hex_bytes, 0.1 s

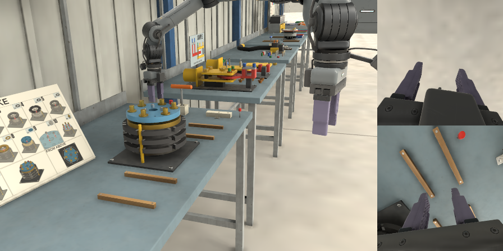R -157 390 1569, 0 100 -1, 63 0 78, 42. L 279 250 727, 0 100 0, 56 0 83, 64. Base. Camera 523, -1 32 95, 100 3 0

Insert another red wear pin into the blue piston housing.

8CF89687C8008008008E580080080080080080051B800800800
